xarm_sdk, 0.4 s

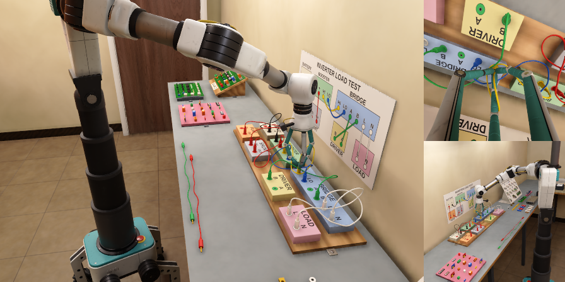R 617 -464 78, 3 -6 -100, 48 87 -4, 2, tips 0 -7 199, 7 5 199, -6 4 199. Base. Camera -107 -1194 703, 40 79 -47, 89 -46 -2
arm.set_servo_cartesian([617.1, -464.4, 77.9, -177.9, 3.4, 151.2])
arm.set_gripper_position(9)
arm.move_thumb(0.0, -6.8, 198.8)
arm.move_index(7.0, 4.7, 199.0)
arm.move_middle(-5.7, 3.6, 199.1)
base.move(0.0, 0.0, 0.0)

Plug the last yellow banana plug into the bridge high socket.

arm.set_servo_cartesian([616.8, -463.4, 69.1, -177.8, 3.4, 151.2])
arm.set_gripper_position(64)
arm.move_thumb(0.0, 9.2, 192.8)
arm.move_index(-13.1, -7.3, 189.0)
arm.move_middle(13.3, -7.4, 189.1)
base.move(0.0, -0.1, 0.0)
